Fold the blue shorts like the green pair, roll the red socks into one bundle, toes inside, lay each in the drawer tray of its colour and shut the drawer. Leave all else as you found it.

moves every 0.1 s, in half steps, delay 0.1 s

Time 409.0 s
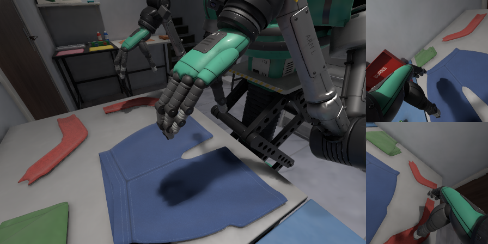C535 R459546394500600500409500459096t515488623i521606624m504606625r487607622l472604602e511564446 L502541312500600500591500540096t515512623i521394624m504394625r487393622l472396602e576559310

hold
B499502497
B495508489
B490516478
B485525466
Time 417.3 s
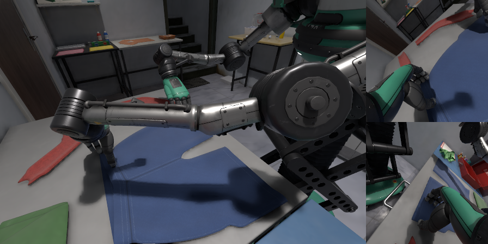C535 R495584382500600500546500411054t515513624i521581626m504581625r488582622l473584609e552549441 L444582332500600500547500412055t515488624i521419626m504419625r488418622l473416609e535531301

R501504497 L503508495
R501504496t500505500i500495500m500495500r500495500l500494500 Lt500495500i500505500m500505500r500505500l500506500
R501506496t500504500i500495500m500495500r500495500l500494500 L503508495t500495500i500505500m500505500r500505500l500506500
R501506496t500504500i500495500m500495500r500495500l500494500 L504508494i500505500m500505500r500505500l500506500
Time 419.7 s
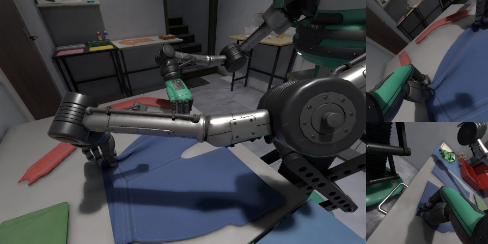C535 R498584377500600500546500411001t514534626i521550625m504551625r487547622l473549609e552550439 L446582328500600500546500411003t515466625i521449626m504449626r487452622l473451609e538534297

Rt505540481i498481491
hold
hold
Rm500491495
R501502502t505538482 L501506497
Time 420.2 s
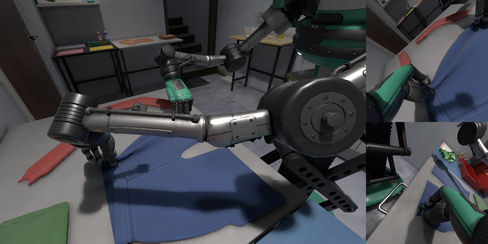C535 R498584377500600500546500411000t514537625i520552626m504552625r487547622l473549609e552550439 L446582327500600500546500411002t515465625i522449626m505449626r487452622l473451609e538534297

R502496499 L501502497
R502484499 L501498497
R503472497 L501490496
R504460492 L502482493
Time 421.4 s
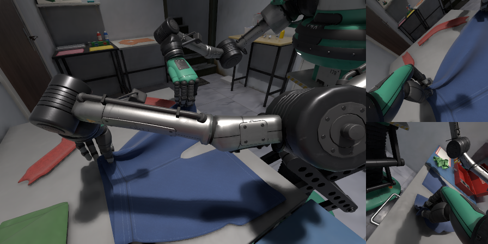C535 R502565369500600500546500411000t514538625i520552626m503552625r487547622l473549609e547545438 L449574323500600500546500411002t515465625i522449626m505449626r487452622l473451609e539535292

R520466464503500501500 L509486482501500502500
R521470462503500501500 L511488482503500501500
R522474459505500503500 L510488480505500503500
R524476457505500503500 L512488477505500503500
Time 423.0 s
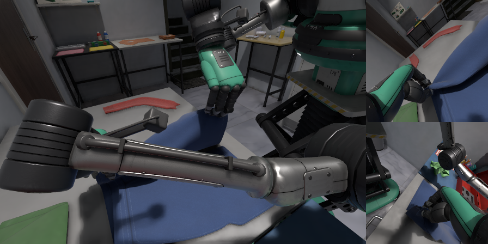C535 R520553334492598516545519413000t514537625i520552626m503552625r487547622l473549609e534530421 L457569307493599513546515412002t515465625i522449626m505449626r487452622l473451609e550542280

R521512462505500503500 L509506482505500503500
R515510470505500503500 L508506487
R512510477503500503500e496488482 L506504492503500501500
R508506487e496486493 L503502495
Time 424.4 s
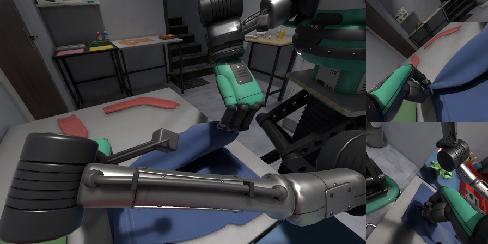C535 R525557324489597522545525414000t514538625i520552626m503552625r487547621l473549609e532525411 L459570302491598518545520413002t515465625i522449626m505449626r487452622l473451609e553544277

R517520469508500504500e492468475 L510508484508500504500
R519524467508500504500e495468470 L510508484508500506500
R519526467508500506500e499472465 L508510485510500505500
R517528469508500506500e508490460 L508512485510500505500
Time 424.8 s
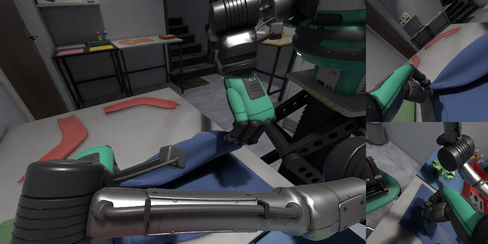C535 R528561319487596527544530415000t514538625i520552626m503552625r487547621l473549609e531520407 L461572300488597522544525414002t515465625i522449626m505449626r487452622l473451609e556545276

R515532470510500505500 L506514487509500503500
R518536471510502505500 L507514489508500504500
R516538472511502507500 L507514489508500504500
R515538476511500507500 L507514489508498504500
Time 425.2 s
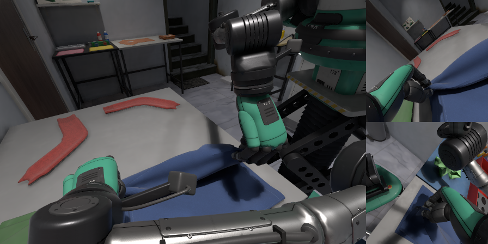C535 R531567313484593533543537418000t514538625i520552626m503552625r487547621l473549609e533519398 L462574297485595529543532416002t515465625i522449626m505449626r487452622l473451609e558546276

R512540479511500507500 L506516492508500504500
R511540482510500505500 L504516492508500506500
R508538485508500506500 L504514492508500504500
R507532489508500504500 L504514494508500504500
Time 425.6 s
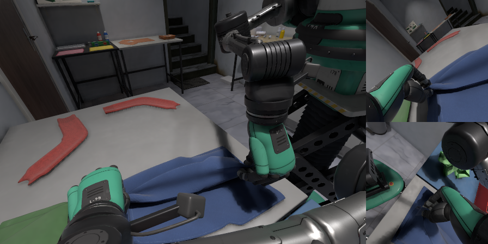C535 R533576308480589542541546421000t514538625i520552626m503551625r487547621l473549609e538520388 L463578295482592535542539418002t515465625i522449626m505449626r487452622l473451609e560548276

R504526494505500503500 L503510495
R503518497503500503500 L501510497503500501500
R500510500
hold
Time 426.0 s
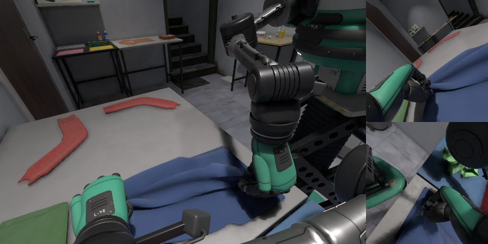C535 R534581307477587545540550423000t514538625i520552626m503551625r487547621l473549609e540521386 L463580295481591538542542419002t515465625i522449626m505449626r487452622l473451609e560549277

hold
hold
R503500503499500498500 L502500499
R507500508497500497500 L503500501
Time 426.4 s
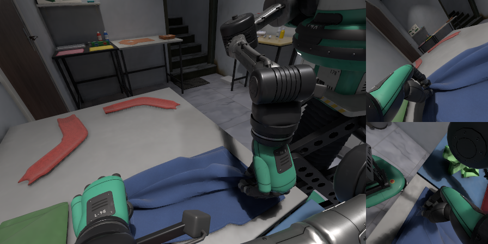C535 R534581307477587544539550423000t514538625i520552626m503551625r487547621l473549609e540521386 L463580295481591538542542419002t515465625i522449626m505449626r487452622l473451609e560549277

R508500510495500497500 L503502503
R506500511 L504500505
R504500507497500499500
hold
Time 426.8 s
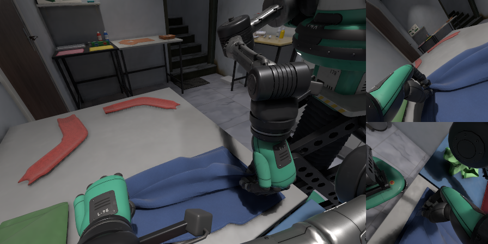C535 R535581309478588542540547422000t514538625i520552626m503551625r487547621l473549609e539522389 L464580295481591538542542419002t515465625i522449626m505449626r487452622l473451609e561549277

hold
hold
R502500499497500499500t504532485i499482492m502494497r500503501l499502500 Lt503469486i497518492m500508496r500499500l499498500
R501498497497500497500t502514493i500497497m501505499r500508500l498510501 L501498497497500499500t501486494i499501499m499496498r500490501l498490501
R503498497494500496500t501491499i501513500m501517501r500518501l499522501 L501498497493500498500t500507499i499487500m499484499r499477502l499478501
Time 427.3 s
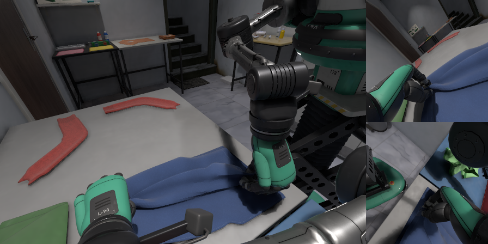C535 R535581309479589541541546421000t515538625i521553626m504552625r487548622l472550609e538523390 L464580295481591538542542419002t515465625i522448626m505448626r487450622l472450609e561549276

R503496497490500495500t500482500i500518500m500514500r500519500l501522500 L503496495491500497500t500515500i499482500m499479500r500479499l501479500
R503496495488500495500t500479500i500517499m500514500r501513500 L504496492490498495500t500518501i499481499m500485500r501486499l501488499
R502496493487500494500t500488500m500508500r500509499l501506499 L504496492489500493500t500510501i500489499r501495498l501493499
R505496490485500492500t500497500i500503500r500506500 L506498492489500493500t500503500i500496499m500499500
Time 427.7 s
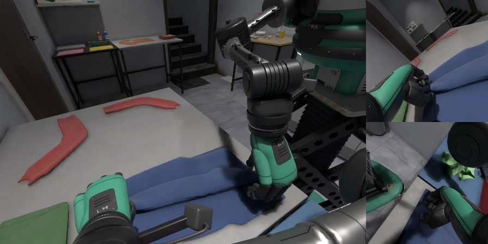C535 R536581307482592535542539418034t515521624i521571625m504569625r488568622l472573610e538524392 L465580294483593532543536417036t515478624i521429626m504427625r487428622l472428609e561548275

R505498490485500492500t500501500 L505496490487500494500
R505498490485502492500i500499500 L506496487487500494500t500499500i500501500m500501500
R507498489485500492500 L506496487487500494500
R505498490485500494500e498508513 L507498489487500494500
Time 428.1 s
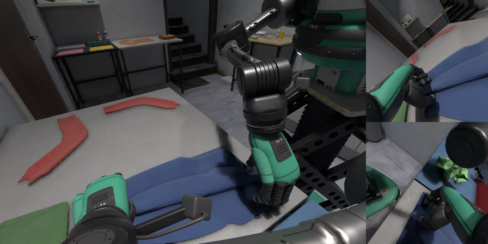C535 R537581305488596525544528415037t515521624i521572625m504573625r488573622l472574609e538527396 L466579291488596523545526414037t515479624i521427625m504427625r487427621l472425609e561547273

R506498487487500494500e499506511 L507496489487500494500
R506498487487500494500 L506496487490500495500
R507500489489500493500 L507498489492500494500
R506500492492500494500 L504500492492500496500
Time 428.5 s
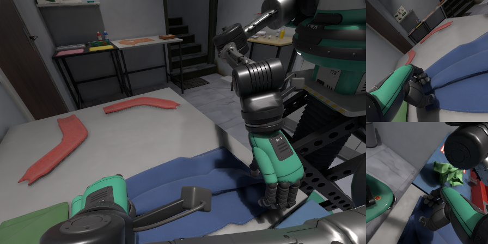C535 R539580302491598517545519413036t515521624i521572625m504573625r488573622l472574609e538528397 L467579289491598516545518413036t515479624i521428625m504428625r487427621l472425609e561546272

R504500494494500496500e497496503 L503498495
R501500497 L501498497497500499500
R499498498498500501500
hold
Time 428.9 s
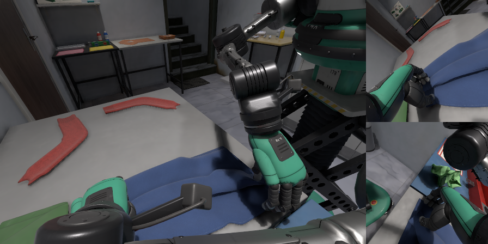C535 R539581301494599513545514412036t515521624i521572625m504573625r488573622l472574609e537528398 L468579288494599513546514412036t515479624i521428625m504428625r487427621l472425609e561545271

hold
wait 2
R494496506495500497500 L504496505496500499500
R486490515490500495500e487496530 L506490511491500497500
R475486525482500491500e480492549 L508484518485500492500
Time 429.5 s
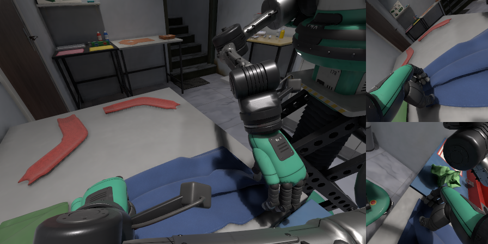C535 R539580301494599511546513412036t515521624i521572625m504573625r488573622l472574609e537529399 L468579288494599512546513412036t515479624i521428625m504428625r487427621l472425609e561545271

R464482533477500488500e479492559 L511480526479500488500
R459486534475500487500e487502563 L512482530477500487500
R457490535475500487500e496514560 L511488532477500487500
R455496536474500485500e505526555 L509496535477500488500
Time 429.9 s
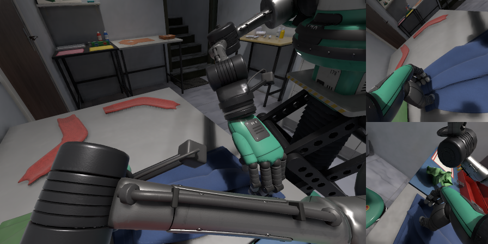C535 R532577307502600495546494411036t515521624i521572625m504573625r488573622l472574609e534529413 L471576293502600496546496412036t515479624i521428625m504428625r487427621l472425609e559544271

R453498536474500485500 L508498537477500488500
R456502531474500485500 L509500533477500487500
R462504525477500488500 L507500527477500488500
R475514514485500492500 L506510517
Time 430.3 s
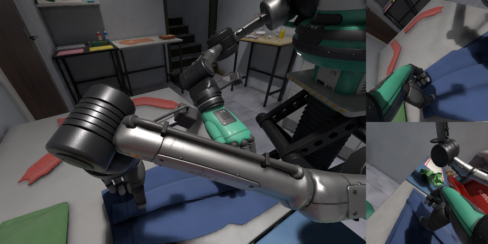C535 R524577312511597479545476414036t515521624i521572625m504573625r488573622l472574609e536533420 L473576298510598482545480413036t515479624i521428625m504428625r487427621l472425609e556543273

R489522506 L505520509495502497500
R497518499 L505518503
hold
hold
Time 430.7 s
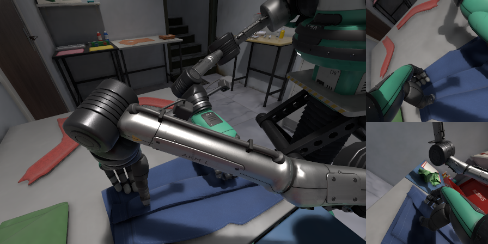C535 R521580314514595472544469416036t515521624i521572625m504573625r488573622l472574609e538537421 L474578300513596476544473415036t515479624i521428625m504428625r487427621l472425609e556543274

hold
hold
hold
R503500497 L503500495
R506502492 L504502492
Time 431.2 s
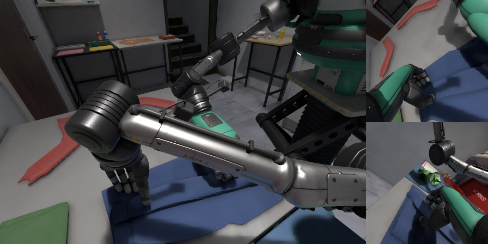C535 R521580314514595473544469416036t515521624i521572625m504573625r488573622l472574609e538537420 L474579300512596476544473414036t515479624i521428625m504428625r487427621l472425609e556544274

R510502484 L506502487
R510502480 L510502484
R512500477 L512502479
R512500477 L512500479
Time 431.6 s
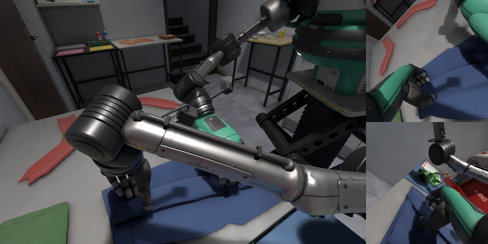C535 R523581311514595473544469416036t515521624i521572625m504573625r488573622l472574609e538537418 L475579298512596476544473414036t515479624i521428625m504428625r487427621l472425609e557544273

R512500477 L510498480
R512500477 L510500480
R513498477 L512500477
R514498479 L512500477
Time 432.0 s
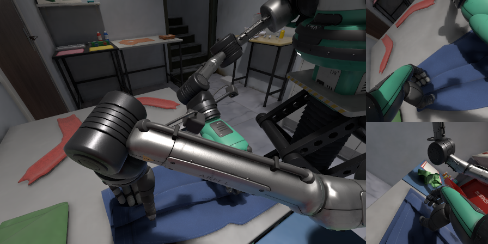C535 R525581305514595473544469415036t515521624i521572625m504573625r488573622l472574609e539537414 L478579293512596476544473414036t515479624i521428625m504428625r487427621l472425609e560544270

R513498477e497490484 L512500479
R512500479e493486485 L512500479
R509498482e494486487 L509500482
R506500487e495490491 L506500487
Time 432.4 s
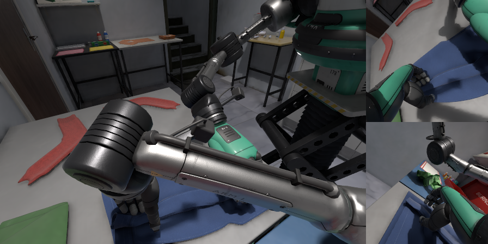C535 R528581302514595473544469416036t515521624i521572625m504573625r488573622l472574609e538536411 L480579289512596476544473414036t515479624i521428625m504428625r487427621l472425609e562544268

Re496492495
hold
hold
hold
hold
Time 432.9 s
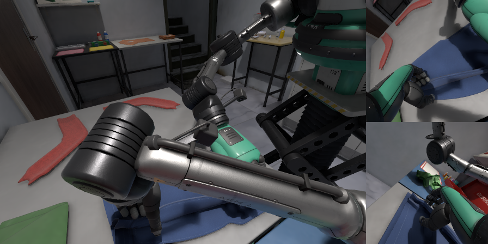C535 R528580300514595473544469416036t515521624i521572625m504573625r488573622l472574609e537534410 L480579288512596476544473414036t515479624i521428625m504428625r487427621l472425609e563543267

R503500495 L503500495
R507500489e496492493 L505498490
R512500484e494486487 L509498482
R512498479e494486483 L512500479
R513498475e500492479 L513500475
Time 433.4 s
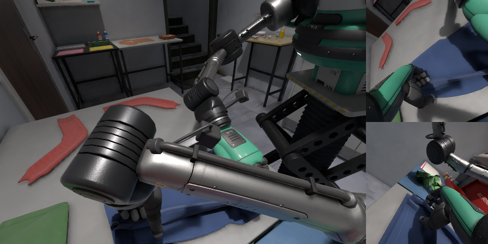C535 R529581299514595473544469416036t515521624i521572625m504573625r488573622l472574609e537533409 L481579286512596476544473414036t515479624i521428625m504428625r487427621l472425609e564543266

R513500475 L513500475
R513498475 L513498475
R512498477 L513498477
R513496477 L513496477
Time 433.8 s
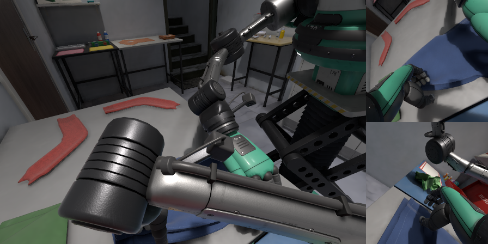C535 R532580293514595473544469416036t515521624i521572625m504573625r488573622l472574609e537532403 L484579280512596476544473414036t515479624i521428625m504428625r487427621l472425609e567543263

R513496477 L513496477
R510496480 L510496480
R506498487 L508496487
R504498494
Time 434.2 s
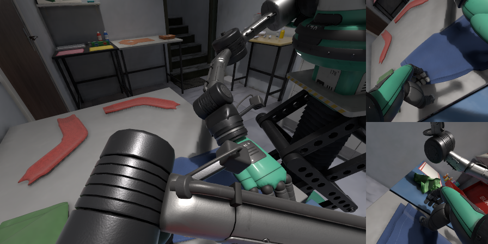C535 R534580289514595473544469415036t515521624i521572625m504573625r488573622l472574609e538532400 L486579276512596476544473414036t515479624i521428625m504428625r487427621l472425609e570542261

hold
L500500500
hold
hold
R499484503502502499500t500496500i500504500m500504500r500504500l500504500 L500486500500496500500t500506500i500494500m500495500r500495500l500495500
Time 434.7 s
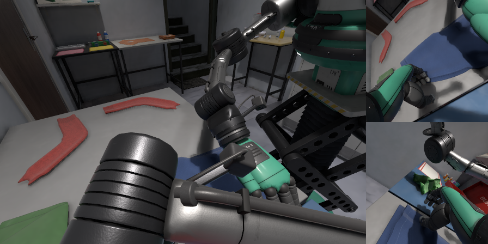C535 R534580288514595473544469416036t515521624i521572625m504573625r488573622l472574609e538532400 L487579276512596476544473414036t515479624i521428625m504428625r487427621l472425609e570542261

R499468504504506501500 L501472502503492501500m500494500r500494500l500494500
R497448509505508503500 L499454503506488504500
R497438516508510504500e471454526 L497448505508484504500
R490436526509516503500e467446536 L496454506508480506500
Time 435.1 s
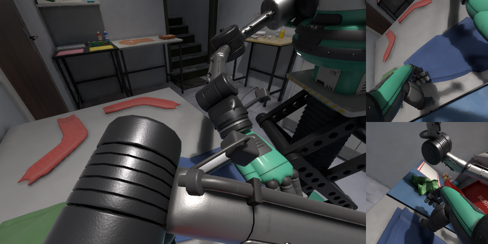C535 R534574289513596474541471413043t515518624i521576625m504576625r488577622l472578609e536528402 L487574276512597478548475416047t515484625i521422625m504422625r487422621l472419609e570541260

R486444534509522501500e470446543 L494468508508474506500
R479454545509528501500 L491482511506470504500
R473460553508530499500 L486488515504468505500
R466464564508530499500 L485492518502468506500
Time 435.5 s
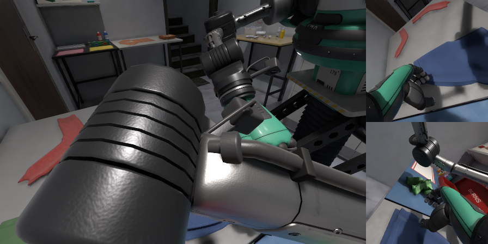C535 R530562297506598480526479406044t515517624i521576625m504577625r488577622l472578609e529515414 L485566278512598486565482426048t515484624i521422625m504422625r487421621l472419609e571542260

R460468572508532499500 L483494518502466506500
R456472579508532499500 L478494518504466505500
R452476585508532499500e498460578 L476494518504468505500
R449478588508530499500e504462577 L476494518504468505500
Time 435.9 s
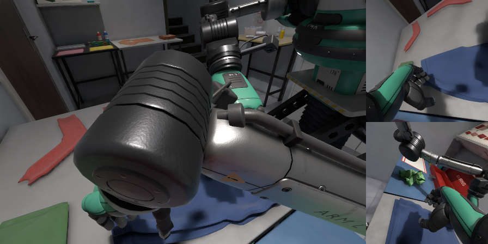C535 R523557310503598483507483402044t515517624i521576625m504577625r488577622l472578609e527509426 L482566281512599490579485441048t515484624i521422625m504422625r487421621l472419609e571544262

R447480589508530499500e510466575 L477496520502466506500
R447482591508532499500 L479496519502466508500
R447486591509532501500 L481498519502468508500
R447490589509532501500 L482500516504468505500
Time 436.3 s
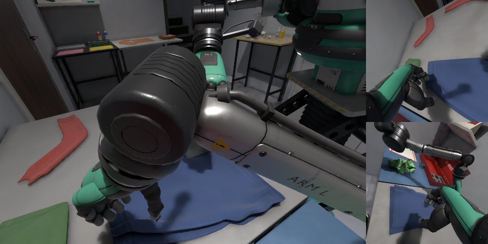C535 R511552331500599488482488402044t515517624i521576625m504577625r488577622l472578609e530502445 L476565286509599496593490464048t515484624i521422625m504422625r487421621l472419609e570547265

R448492584508530499500 L484500516504468505500
R451494581508532498500e523482551 L485498513501470504500
R452496579506532498500e524484549 L488500514499474504500
R452496579504532499500e526488548 L488498514499478503500
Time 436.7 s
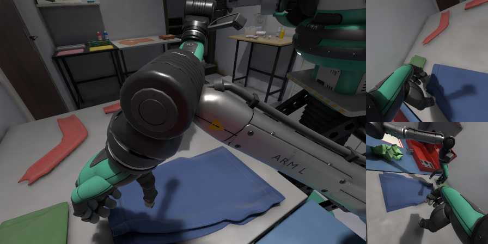C535 R502551346498600493463493407044t515517624i521576625m504577625r488577622l472578609e534500454 L473565289507600499598493482048t515484624i521422625m504422625r487421621l472419609e570548268

R452498579502532499500e525494544 L490504516501480502500
R451496577501532497500e526494542 L489504512499480503500
R449498577503532497500e524496536 L489506512499480503500
R449496577504532499500e523494531 L489504512499478503500
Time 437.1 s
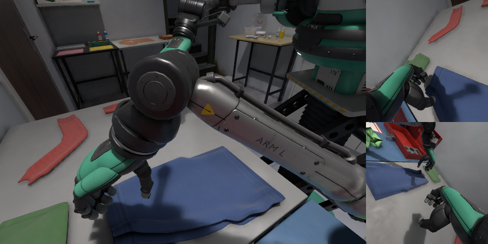C535 R492551362498600495443494418044t515517624i521576625m504577625r488577622l472578609e539498463 L471565292505600500600495497048t515484624i521422625m504422625r487421621l472419609e568550271

R452500579504532499500e522496529 L491508511501478502500
R452498579502532499500e524496530 L491506511499480503500
R449498577501534497500e520496523 L491508511499480503500
R448498578501534497500e516496518 L493510511499480503500
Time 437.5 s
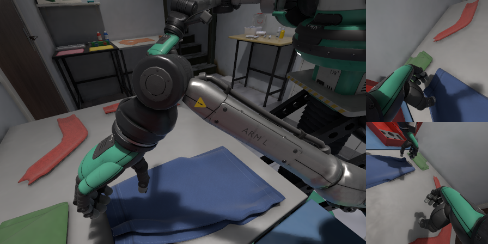C535 R482550378498600497426497433044t515517624i521576625m504577625r488577622l472578609e544497469 L469567294504600500599496512048t515484624i521422625m504422625r487421621l472419609e566551274

R448498578502532499500 L493510511501478502500
R449498577502532499500 L493512511501478502500
R449498577502532499500 L493512511499480503500
R448498578504532499500 L495514510499480503500
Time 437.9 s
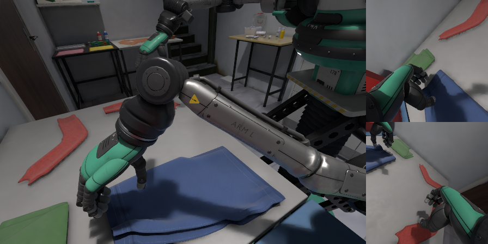C535 R470550396499600498411498454044t515517624i521576625m504577625r488577622l472578609e548497473 L467569297502600501596498529048t515484624i521422625m504422625r487421621l472419609e565553279

R448498578504532499500 L495514510499480503500
R453500568502530499500 L496514508501482502500
R460500559502526499500e500494500 L497510505499484503500
R470500543502520499500e497492497 L499508504499488503500
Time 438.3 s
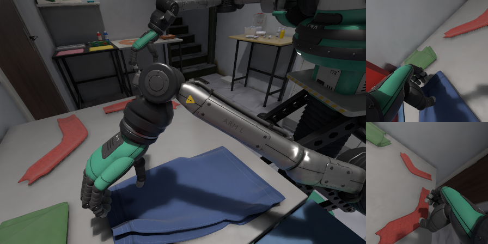C535 R460550411500600499403500474044t515517624i521576625m504577625r488577622l472578609e548497474 L466572298500600501591499541048t515484624i521422625m504422625r487421621l472419609e564554282

R479498532502514499500 L499506504500492500500
R488498516 L501504502500494500500
L500502500500498500500
hold
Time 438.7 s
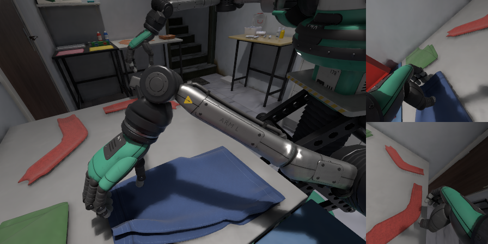C535 R457550417501600500402501482044t515517624i521576625m504577625r488577622l472578609e548496473 L465573299500600500589500546048t515484624i521422625m504422625r487421621l472419609e564555283

hold
hold
L500502500
L500508500
L500518500
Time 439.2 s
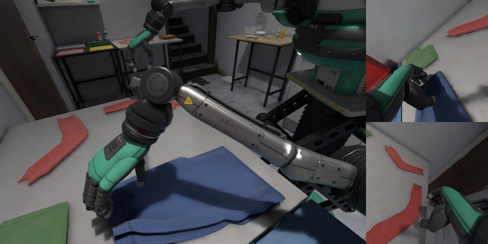C535 R456550417500600501402501482044t515517624i521576625m504577625r488577622l472578609e548496473 L465573299500600500589500546048t515484624i521422625m504422625r487421621l472419609e564555283

L500522500
L499524498
L497524499
L498526501
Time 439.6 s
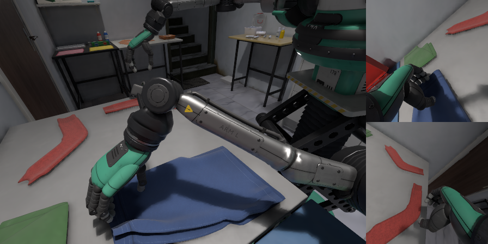C535 R457550417500600501402500482044t515517624i521576625m504577625r488577622l472578609e548496473 L465578298500600500589500546048t515484624i521422625m504422625r487421621l472419609e565556283

L500524500
L500520500
L500514500
L500508500
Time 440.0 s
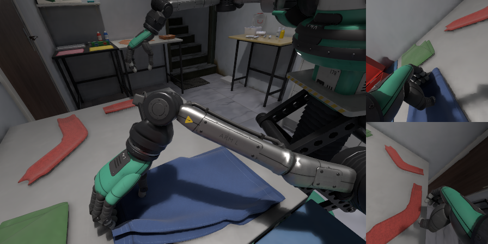C535 R457550417500600501402500482044t515517624i521576625m504577625r488577622l472578609e548496473 L465582298500600500589500546048t515484624i521422625m504422625r487421621l472419609e566557284

hold
hold
L502506499t500496500i500502501m500502501r500503500l500503500
L504506501t500493500i500504500m500504500r500505500l500505500
L507506502i500505500m500505500l500505500
